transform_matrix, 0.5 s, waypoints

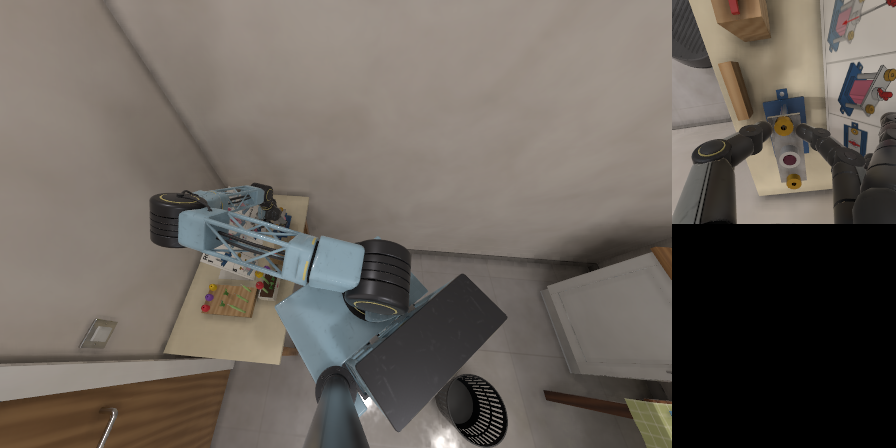R 689 78 117, -1 0 -100, 79 61 -1, 31, tips 0 -28 176, 30 122 159, 0 26 178, -30 122 159. Base. Camera -5 165 1184, 41 -29 -86, -58 -82 0
matrix: -0.614 0.790 -0.011 0.689 0.790 0.614 0.002 0.078 0.008 -0.007 -1.000 0.117; gripper: 0.031; thumb: 0.000 -0.028 0.176; index: 0.030 0.122 0.159; middle: 0.000 0.026 0.178; ring: -0.030 0.122 0.159
base: 0.000 0.000 0.000

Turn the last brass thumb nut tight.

matrix: -0.818 0.575 -0.010 0.689 0.575 0.818 0.000 0.078 0.009 -0.006 -1.000 0.110; index: 0.030 0.125 0.157; ring: -0.030 0.124 0.157
